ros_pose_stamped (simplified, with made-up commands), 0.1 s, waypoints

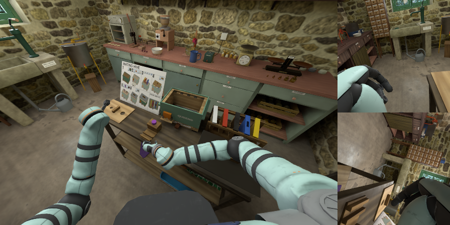R 435 59 975, 84 -7 -54, 11 99 3, 30, tips 13 10 105, 12 68 106, 5 37 62. L 497 302 1134, 57 -5 -82, -19 -98 -6, 23, tips 14 -14 91, 14 -64 91, 5 -36 62. Base. Head -6 45. Camera 75 -7 1567, 70 -8 -71, -11 -99 0
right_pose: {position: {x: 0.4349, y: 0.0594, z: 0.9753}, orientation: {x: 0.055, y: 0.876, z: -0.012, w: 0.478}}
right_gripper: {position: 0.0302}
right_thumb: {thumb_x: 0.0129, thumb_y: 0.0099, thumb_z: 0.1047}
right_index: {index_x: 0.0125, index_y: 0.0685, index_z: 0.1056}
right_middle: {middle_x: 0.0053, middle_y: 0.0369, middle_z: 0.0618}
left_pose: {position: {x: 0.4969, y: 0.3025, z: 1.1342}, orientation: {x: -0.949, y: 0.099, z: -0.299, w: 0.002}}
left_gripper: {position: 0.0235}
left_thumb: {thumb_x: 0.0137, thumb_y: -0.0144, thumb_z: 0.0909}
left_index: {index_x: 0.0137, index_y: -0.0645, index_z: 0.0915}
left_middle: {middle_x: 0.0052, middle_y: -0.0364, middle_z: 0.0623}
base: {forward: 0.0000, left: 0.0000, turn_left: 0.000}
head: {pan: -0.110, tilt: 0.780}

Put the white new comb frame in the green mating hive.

right_pose: {position: {x: 0.4433, y: 0.0369, z: 0.9834}, orientation: {x: 0.042, y: 0.876, z: -0.008, w: 0.480}}
right_gripper: {position: 0.0229}
right_thumb: {thumb_x: 0.0129, thumb_y: 0.0158, thumb_z: 0.1042}
right_index: {index_x: 0.0130, index_y: 0.0627, index_z: 0.1051}
right_middle: {middle_x: 0.0053, middle_y: 0.0369, middle_z: 0.0619}
left_pose: {position: {x: 0.4965, y: 0.3016, z: 1.1346}, orientation: {x: -0.948, y: 0.099, z: -0.302, w: 0.003}}
left_gripper: {position: 0.0245}
left_thumb: {thumb_x: 0.0137, thumb_y: -0.0143, thumb_z: 0.0909}
left_index: {index_x: 0.0129, index_y: -0.0654, index_z: 0.0921}
left_middle: {middle_x: 0.0052, middle_y: -0.0364, middle_z: 0.0624}
head: {pan: -0.110, tilt: 0.772}
